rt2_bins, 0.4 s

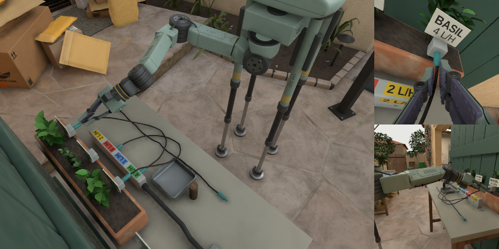R 869 -326 981, 83 -36 -43, -11 -86 50, 9. Base. Camera 1126 324 1709, -49 -38 -78, -61 79 0

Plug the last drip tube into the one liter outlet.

0 128 129 129 128 128 128 217 128 128 128
